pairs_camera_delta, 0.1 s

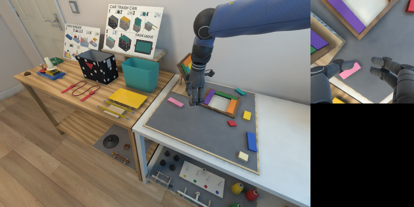R 188 -25 710, 2 72 70, 13 69 -71, 41, tips 0 -33 159, 15 31 161, -15 30 160. Base. Camera 529, 0 -75 -66

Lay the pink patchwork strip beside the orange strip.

position x=-49 y=-2 z=+20 rotation rx=+0.0 ry=+11.5 rz=+9.6 grip=+1 thumb thumb_x=+0 thumb_y=-1 thumb_z=+0 index index_x=+0 index_y=+0 index_z=+0 middle middle_x=+0 middle_y=+1 middle_z=+0 | base forward=+0 left=+0 turn_left=+0.0
